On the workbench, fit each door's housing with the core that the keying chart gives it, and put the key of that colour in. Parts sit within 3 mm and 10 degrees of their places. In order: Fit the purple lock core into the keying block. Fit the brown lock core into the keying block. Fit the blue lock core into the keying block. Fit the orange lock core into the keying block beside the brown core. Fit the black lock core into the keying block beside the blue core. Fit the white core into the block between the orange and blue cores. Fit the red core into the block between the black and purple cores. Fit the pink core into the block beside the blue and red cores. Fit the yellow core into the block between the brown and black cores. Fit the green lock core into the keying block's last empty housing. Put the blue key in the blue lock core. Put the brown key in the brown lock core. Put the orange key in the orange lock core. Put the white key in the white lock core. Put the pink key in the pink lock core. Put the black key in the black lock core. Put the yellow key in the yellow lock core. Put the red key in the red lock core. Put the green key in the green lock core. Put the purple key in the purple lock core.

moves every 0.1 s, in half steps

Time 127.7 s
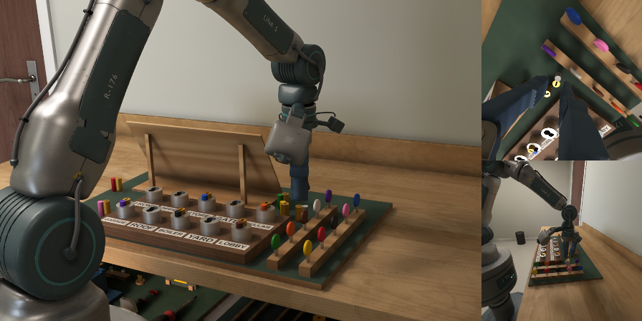C518 R521611531499600499488499401025e468496471

hold
hold
hold
hold
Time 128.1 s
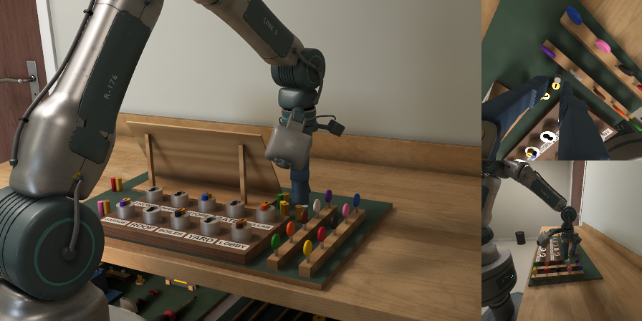C518 R522612531500600500488500401025e468496471

R498514502
R497530504
R499538504
R500532500
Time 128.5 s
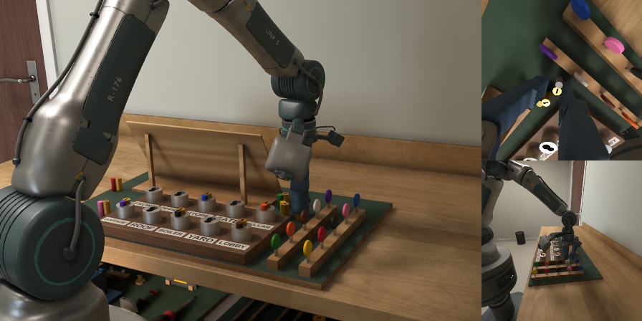C518 R522618532500600500488500401025e470498474

R498518498500500500500
R498504498
hold
R498496500500500500475
hold
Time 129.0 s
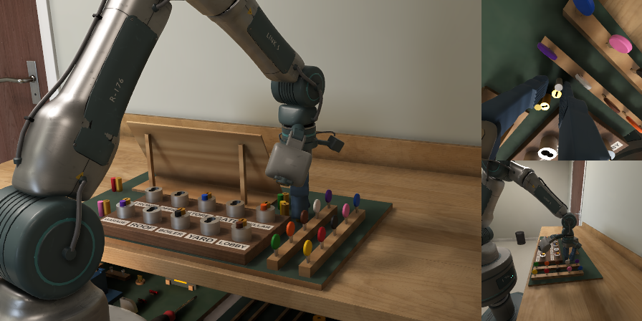C518 R521620532500600500488500401025e471499475

R500498498
hold
hold
R498498498
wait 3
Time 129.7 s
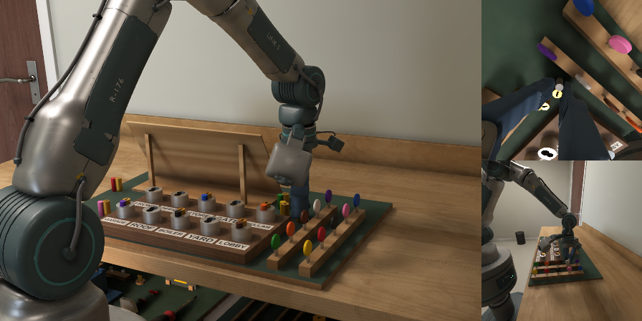C518 R521620532500600500488500401014e471499475

R496478499500502500500
R494456499500508500500
R488444500500520500500
R482450499500530500500
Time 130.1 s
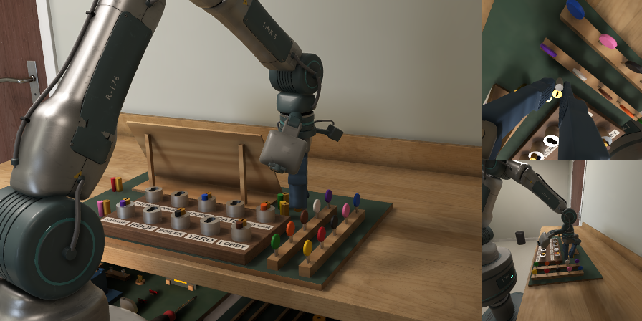C518 R520613532500600500481500402014e468496472

R478460500500536500500
R476472500500538500500
R475480502500540500500
R475484502500540500500
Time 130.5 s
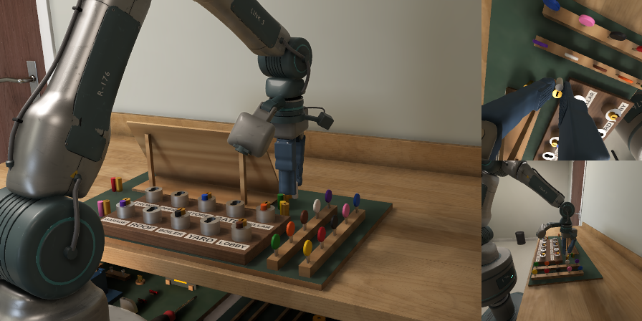C518 R516607532500600499454499411014e464493470

R478486500502540500500
R476488500502540500500
R476490500500540502500
R475492502500538502500
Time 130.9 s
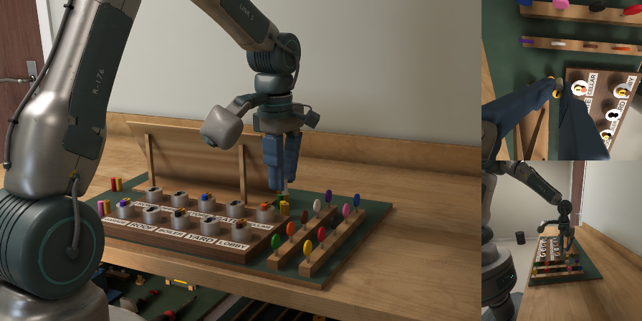C518 R511605532500600500430500429014e460491468

R478494500500538500500
R476496500500540500500
R476496500502540500500
R476496500502540500500
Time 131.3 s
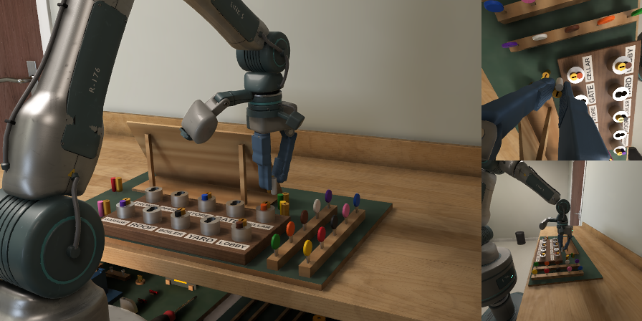C518 R506604533500600500412500452014e458490468

R476496500500540500500
R476496500500538500500
R478498500500538502500
R478498500502540502500
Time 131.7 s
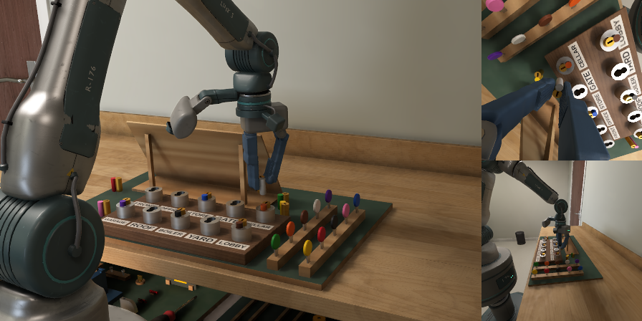C518 R501604533500600500402500479014e456489467

R476500500502540500500
R476498500500540500500
R476498500500540500500
R478500500500540500500
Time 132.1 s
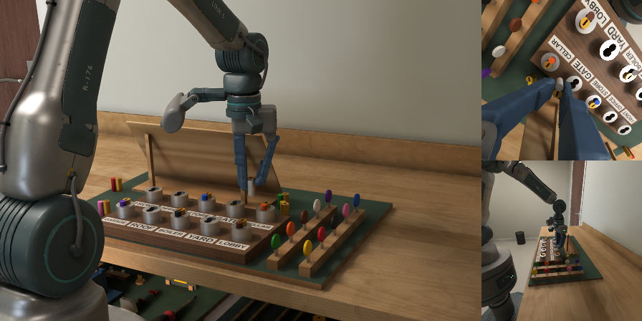C518 R496604534500600500400500510014e454489466

R476500500500538500500
R476500500502538500500
R478502500502538500500
R480504499500534500500
